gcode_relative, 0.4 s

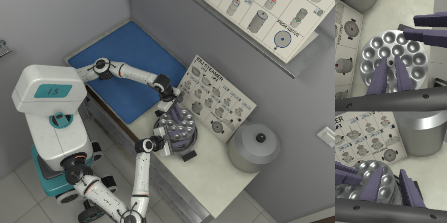R 554 -256 1058, 84 5 -54, -16 -93 -34, 38. L 571 -163 1057, 22 -36 -91, -85 -52 0, 17. Base. Camera 153 -692 2394, 26 39 -88, 89 -45 6

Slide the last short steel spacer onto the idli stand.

T2 G91 G1 X-0.3 Y-0.1 Z-13.9 A0.0 B0.0 C0.0 S0.0
